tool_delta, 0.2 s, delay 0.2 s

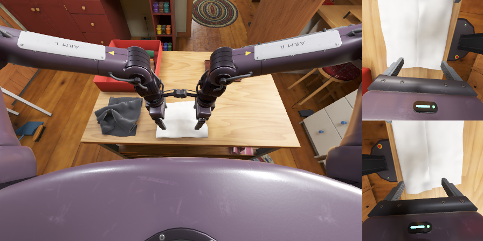R 71 516 289, -14 99 0, 0 0 100, 100. L -77 516 290, 14 99 0, 0 0 -100, 100. Base. Head 0 63. Camera 603, 0 89 46, 100 0 0

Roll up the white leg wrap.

R500498499500500500500 L500501500500500500500 B500500500 E500500
